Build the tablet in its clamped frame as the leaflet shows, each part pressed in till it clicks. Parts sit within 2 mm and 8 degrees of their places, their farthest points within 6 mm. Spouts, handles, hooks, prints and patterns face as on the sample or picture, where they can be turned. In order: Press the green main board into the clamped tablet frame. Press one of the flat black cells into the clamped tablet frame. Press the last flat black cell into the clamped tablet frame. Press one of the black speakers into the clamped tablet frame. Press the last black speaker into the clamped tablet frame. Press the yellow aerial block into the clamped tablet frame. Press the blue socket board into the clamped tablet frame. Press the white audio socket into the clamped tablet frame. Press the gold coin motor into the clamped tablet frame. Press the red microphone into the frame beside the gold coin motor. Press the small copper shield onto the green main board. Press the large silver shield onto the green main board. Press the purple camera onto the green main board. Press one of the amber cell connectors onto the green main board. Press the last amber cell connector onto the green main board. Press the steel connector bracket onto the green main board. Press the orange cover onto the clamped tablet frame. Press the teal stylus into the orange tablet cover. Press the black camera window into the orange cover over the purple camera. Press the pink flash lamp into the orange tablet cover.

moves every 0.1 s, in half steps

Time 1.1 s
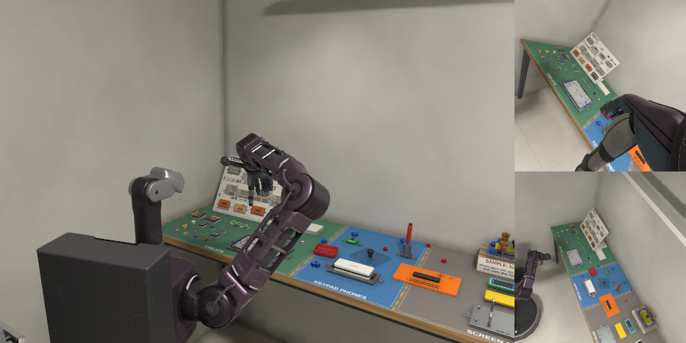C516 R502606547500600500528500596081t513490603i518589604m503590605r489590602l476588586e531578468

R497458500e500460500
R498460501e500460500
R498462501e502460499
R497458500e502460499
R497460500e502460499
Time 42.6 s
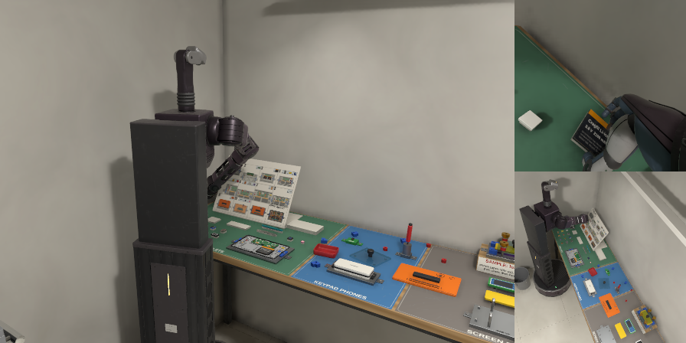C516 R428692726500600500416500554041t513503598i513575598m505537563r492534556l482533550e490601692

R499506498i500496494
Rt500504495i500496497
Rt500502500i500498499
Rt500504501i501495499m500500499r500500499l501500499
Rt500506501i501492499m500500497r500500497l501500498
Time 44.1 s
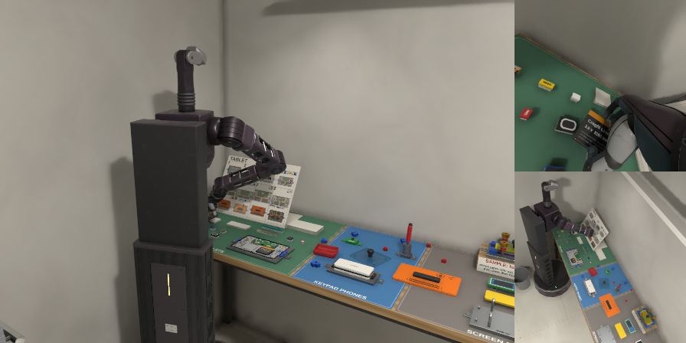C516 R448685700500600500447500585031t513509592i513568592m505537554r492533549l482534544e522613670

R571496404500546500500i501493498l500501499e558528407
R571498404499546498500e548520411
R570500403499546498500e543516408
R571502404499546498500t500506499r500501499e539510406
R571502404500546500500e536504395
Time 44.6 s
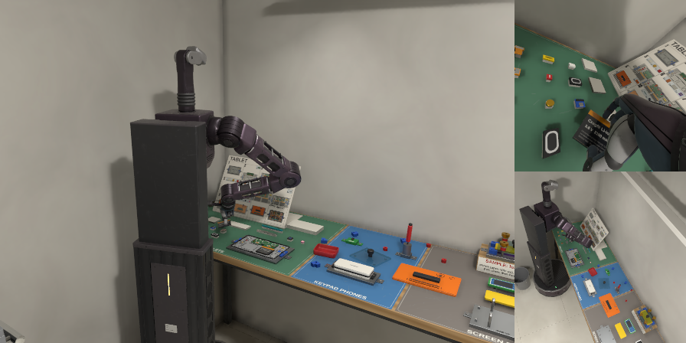C516 R468684674500600500488500599032t513509592i513569592m505538553r492535547l482535543e535618645

R569504406500544500500e530502377
R569504406499546498500e524496365
R571506404499546498500e518484367
R569510408500544500500e512472383
R563512418500546500500e505472406
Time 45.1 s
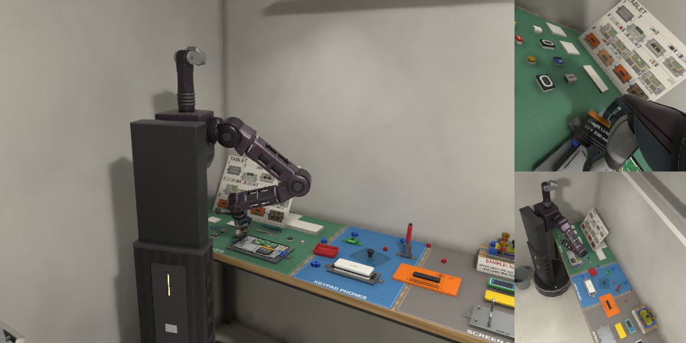C516 R487685649499600500529500596032t513509592i513568592m505538553r492535547l482535543e541615612

R551514432499544498500e497480432
R534518455499534498500e491492454
R520518473499522498500e489500468
R507512490500512500500
R500504497
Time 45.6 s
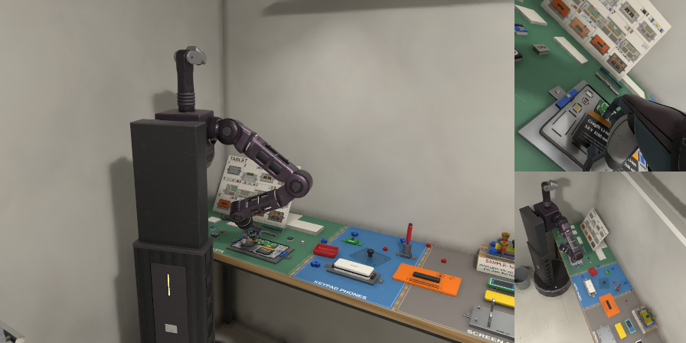C516 R495689638500600500553500585032t513509592i513568592m505538553r492535547l482535543e539612600

hold
hold
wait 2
R496500505
hold
hold
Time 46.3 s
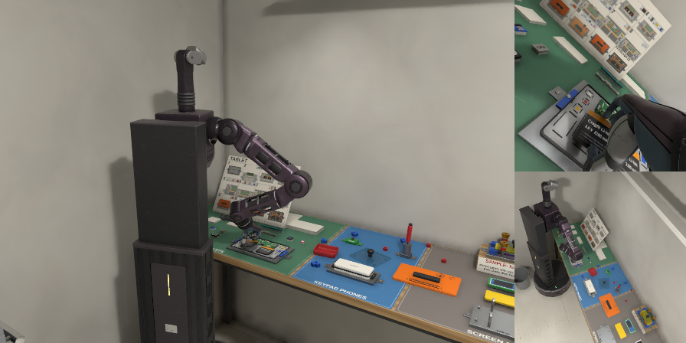C516 R495689638500600500554500584032t513509592i513568592m505538553r492535547l482535543e539613600

hold
R500500500506500508500
R502502499510498517500e511474482
R503502498512498523500
R500500497511498522500
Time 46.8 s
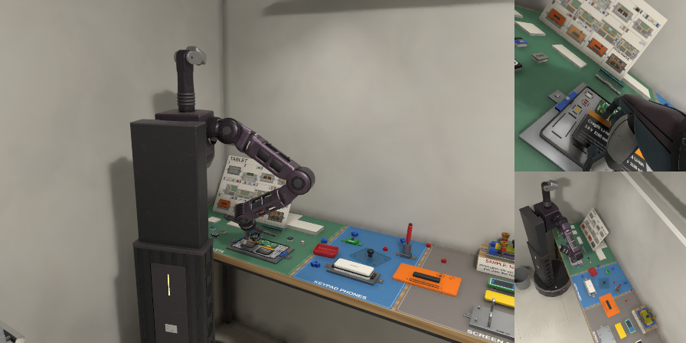C516 R495689638489599506554500584032t513509592i513568592m505538553r492535547l482535543e541609598

R500504500508500514500
R498508501
R498508501
R498506501
R498504501
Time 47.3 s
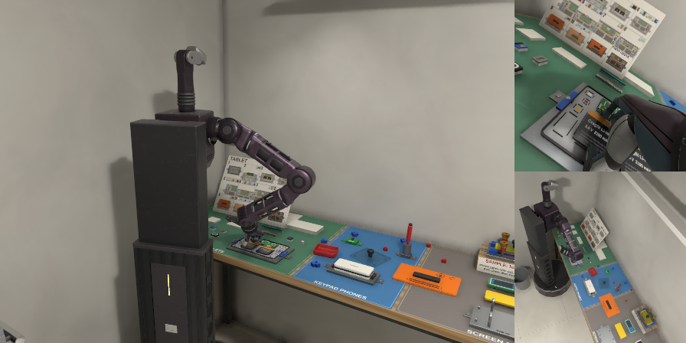C516 R495691638483598510554501584032t513509592i513568592m505538553r492535547l482535543e541608597

hold
hold
R500502503499500498500t500509499i501491498r499501500
Rt500507499i501493498
R500502503500498497500t500502500i500498500r501500500
R498500501t500499501i500501500r501499500
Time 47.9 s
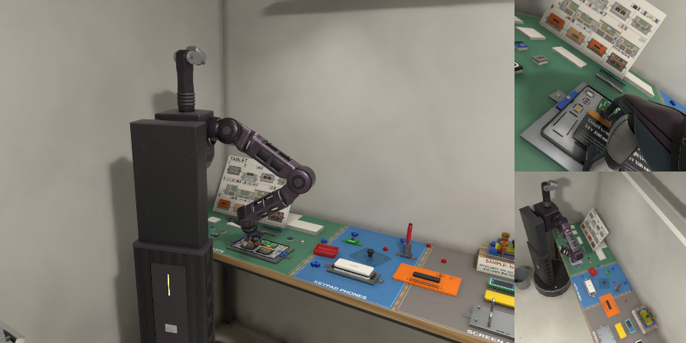C516 R495691638484598510553501585032t513509592i513568592m505538553r491536547l482535543e541608598

R498496501t501496504i500504503
R500494503499502498500t500497503
R498490504494502492500t499498502i500504503m500500501r500500501l500499501
R497488502490500483500t499503497i500494497m500499509r499499508l501498507
R496492501489498478500t500511496i501488497m500499509
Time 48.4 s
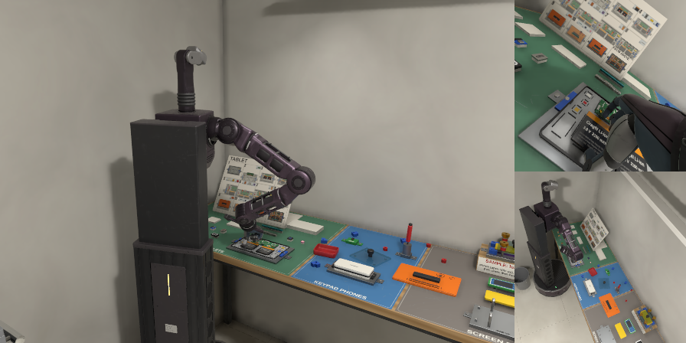C516 R495689638490599506553500585035t513506594i513571594m505537556r492534550l482533545e541609598

R498498501489500478500t501511496i501489497e482522489
R498504501492500486500t500505498i500501499l500500501
R498506501t500504499i500498499m500500499l500500499e489508486
R498506501t500502500i500497500m500500501l499500500e493502488
R498506501m500500501l500500501e494500489
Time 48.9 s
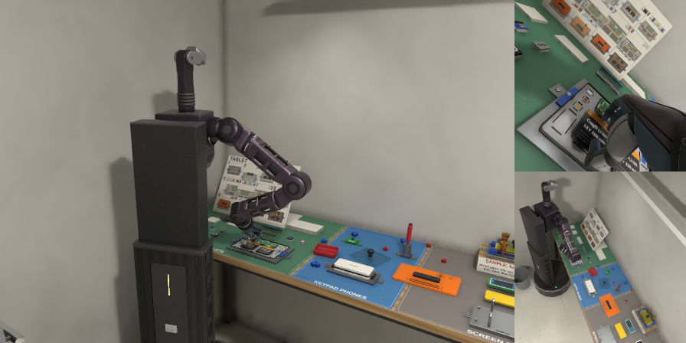C516 R496690637501600500553500585019t514518591i514561591m505537562r491534555l482533550e537612595

Rt500499500i500499500m500500501l500500501e496500491
R498502501t500503499i501496499m500500499r500500499l501500499
Rt500501500i500500501m500500499r500500501l501500500e496500491
R500502503t500502499i500497499r501500500l500500499
R498506501t500499500i499502500m500500501r500500501l500500501e493500488
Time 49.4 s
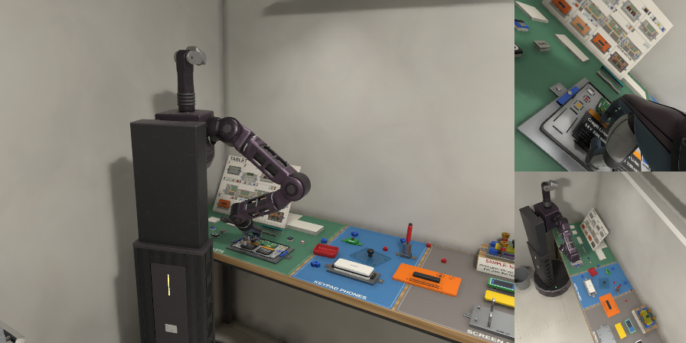C516 R496691638501600500553500585016t514519590i514558591m505537562r492534555l482533550e536613593

R498510501e490502487
R498512501i500502501e492504489
R498516501t500499501e491508492
R498520501l500500499e491510494
R498522501i499503503
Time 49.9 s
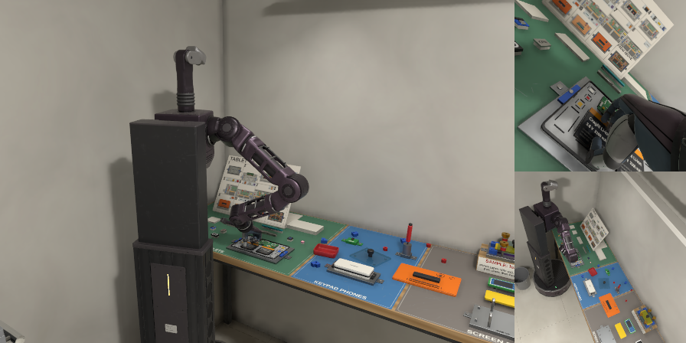C516 R496692638501600501553499585016t513519589i514559589m505537563r492534556l482533550e534613590

R500522503
R500520503t501500502i500500502
R500510503t501504501i500496501m500500498r500500498l501500499
R500498503t501507500i501493500m500500497l501500498e497498490
R500484503i501493499r500500497e497490482
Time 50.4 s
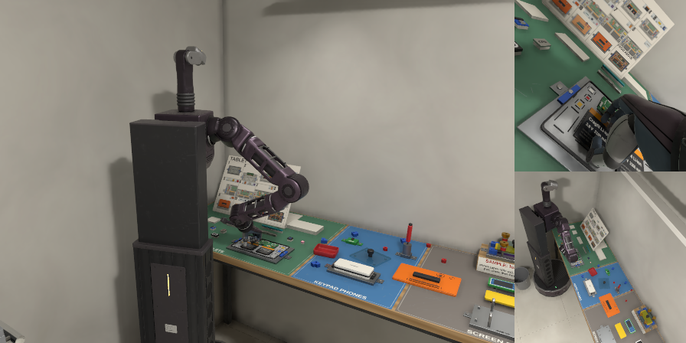C516 R496692638500600500553500585011t514522589i515556590m505537561r492534554l482533549e534613589

R497472500i500497500m500500497l501500498e498484481
R497476500t500494502i499507502m500500502r500500502l500500502e502488489
Rm500500502r500500502l500500502
Rm500500503
Rr500500501l500500501
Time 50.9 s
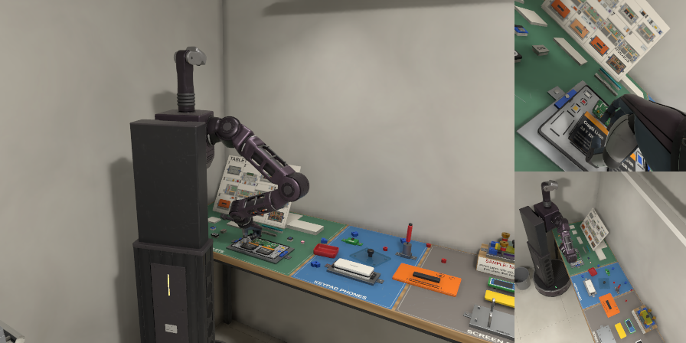C516 R496688638501600500553500585016t514520590i514560591m505536561r492534555l482533549e534611587

Rt499497500i499502500
R497496502500498500500t499493500i499506500
R495490504500496500500e501494494
R487486510500486500500e498494491
R476484518500474500500
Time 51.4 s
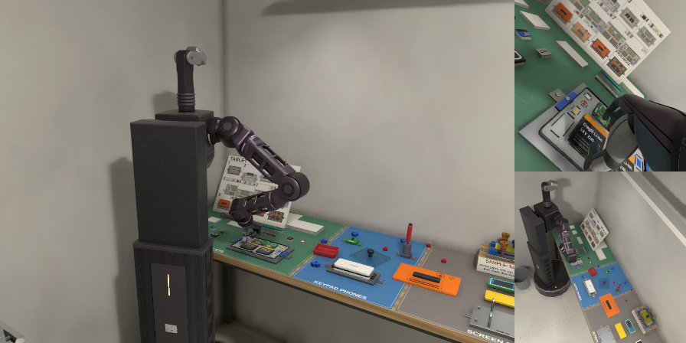C516 R495686638500600500551500586025t513513591i513565591m505536562r492534556l482533550e534610586

R463486528500462500500
R455490534500454500500
R450494537500450500500
R450498537500450500500
R450500537498448501500
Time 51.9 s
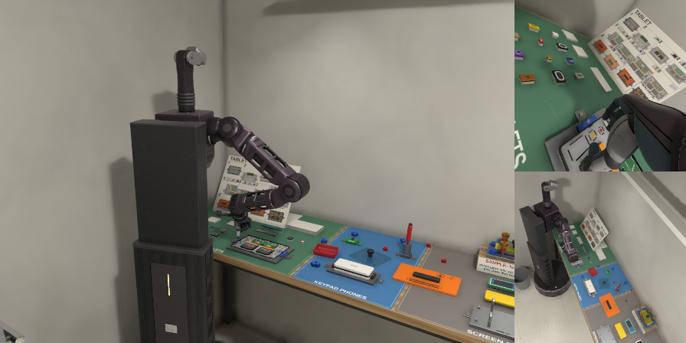C516 R485684646501600500515499599026t513513591i513566591m505536562r492534556l482533550e535613591

R449502538498448501500
R450502537500450500500
R450504537500450500500
R450506537498448501500
R450506537498450501500
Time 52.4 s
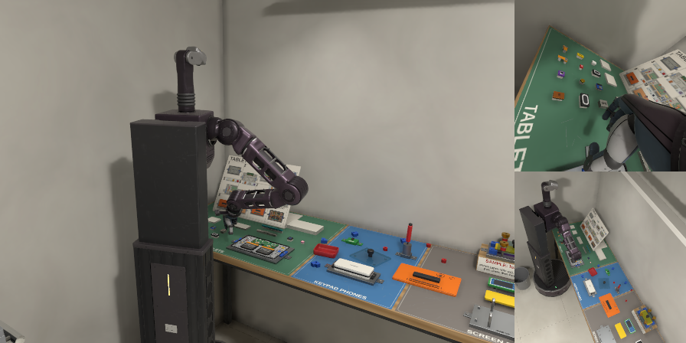C516 R470685656500600500463500593026t513513591i513566591m505536562r492534556l482533550e535620603

R450508537500448500500
R450510537500448500500
R455512534498450501500e500510583
R462514529498450501500e501502584
R474514519500458500500
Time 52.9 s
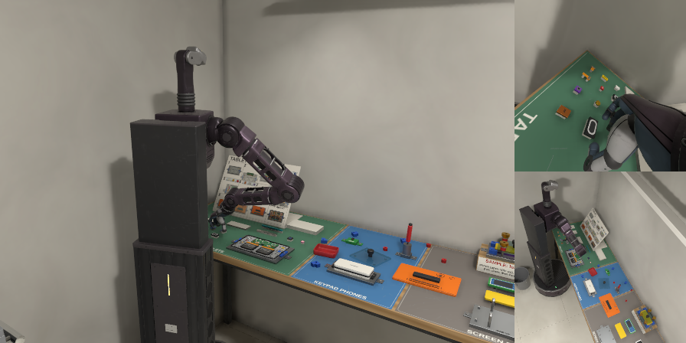C516 R458687666500600500424500566026t513513591i513566591m505536562r492534556l482533550e534624624

R486514511500472500500
R492510503500484500500
hold
hold
hold
hold
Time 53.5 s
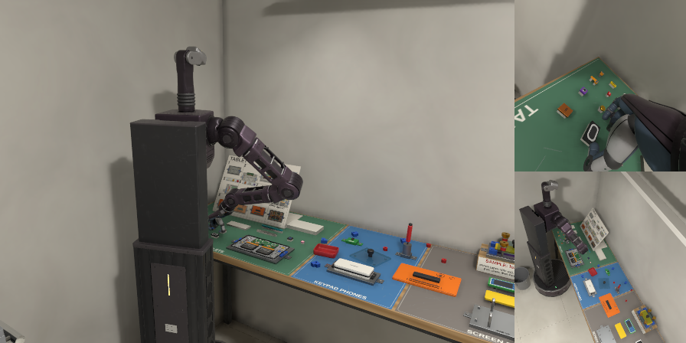C516 R456689667500600500416500554026t513513591i513566591m505536562r492534556l482533550e534624630

R497508500500498500500
R497514500
R497516500
R497512500t501505500i501495500
R497508500
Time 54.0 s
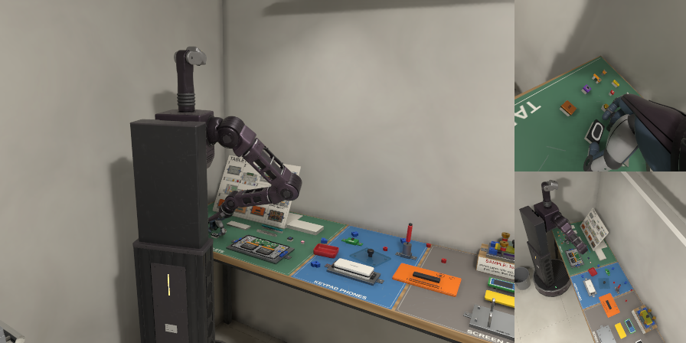C516 R456692667500600500416500554025t513514591i513565591m505536562r492534556l482533550e533625630

R498504501t500504500i500495500
R498502501i500495500
Ri501495500
Rt500502500i500498500
Rt500500499r500500499
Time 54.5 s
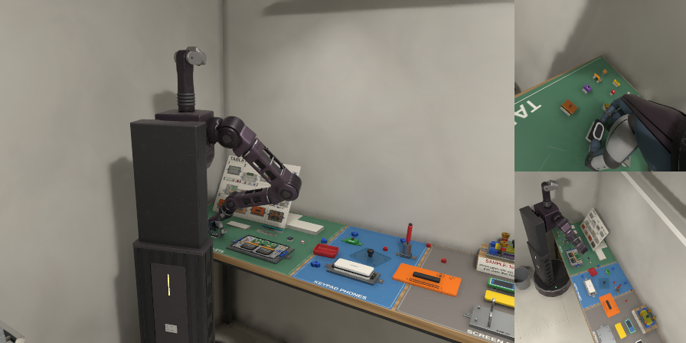C516 R456693667500600500416500554018t513517591i514558591m505536562r492534556l482533550e533625630

Rt500503499i500497499m500500498r500500498l500500498
R502492499500502500500m500500497r500500497
R508482494500506500500t501504500i501495499l501500498
R524474482500518500500t501504499i501494498m500500497r500500498l501500498
R540472467500530500500t500505498i501493498r500500498
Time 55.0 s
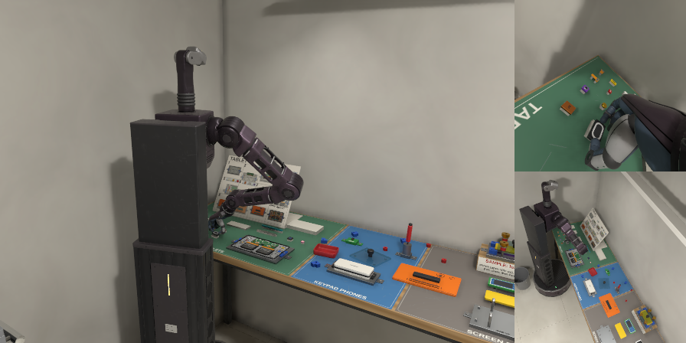C516 R459690665500600500419500559017t514518591i514558592m505537559r492534553l482533548e535623625

R558476454500542500500t500507498i501492498m500500497r500500498l500500498
R569482446500548500500
R576486441499550498500i501492497m500500497r500500498l500500498
R577490442499552498500e522438423
R577494442500552500500e520436437
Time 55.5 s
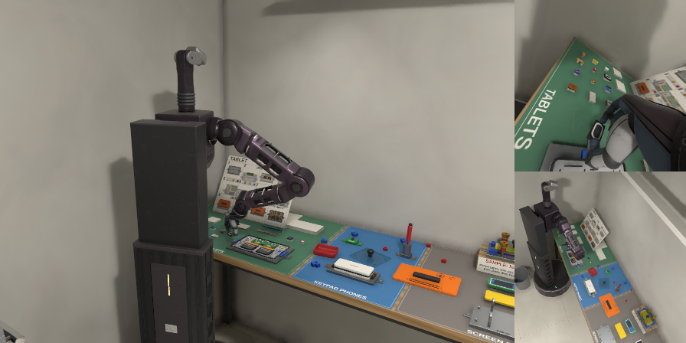C516 R475685652500600499447501585017t514518591i514558592m505537555r492533550l482533545e542610602

R577496442502552499500m500501498r500501498l500501499
R577498442502552499500
R577500442500552500500
R577502442500552500500
R578502441499552498500
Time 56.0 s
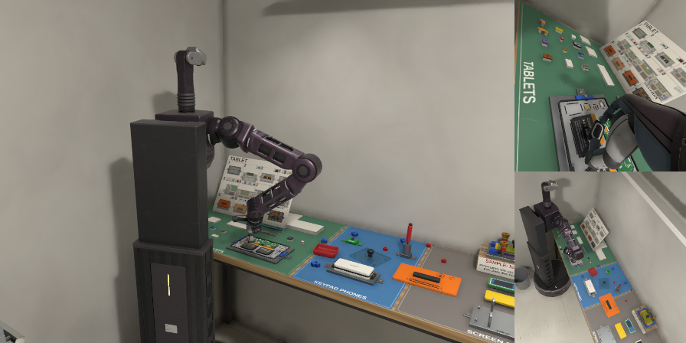C516 R498684634500600500497500600017t514518591i514558592m505538553r492534548l482534544e546594592

R577504442499552498500r500501499l500501499
R575508444499554498500
R569512448500554500500
R556516458502550499500
R537518472499540498500
